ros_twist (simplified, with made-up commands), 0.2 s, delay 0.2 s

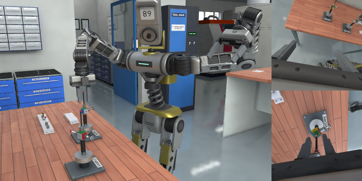R 500 -51 191, 0 0 -100, -94 34 0, 32. L 239 491 400, 61 -29 -74, -37 -93 6, 110. Base. Camera 1138 839 486, -73 -64 -23, -66 75 -1

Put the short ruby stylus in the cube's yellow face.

right_twist: {linear: {x: 0.005, y: -0.044, z: 0.108}, angular: {x: -0.01, y: -0.07, z: 0.80}}
right_gripper: {position: 0.032}
left_twist: {linear: {x: 0.000, y: 0.000, z: 0.000}, angular: {x: 0.00, y: 0.00, z: 0.00}}
left_gripper: {position: 0.110}
cmd_vel: {linear: {x: 0.000, y: 0.000}, angular: {z: 0.00}}
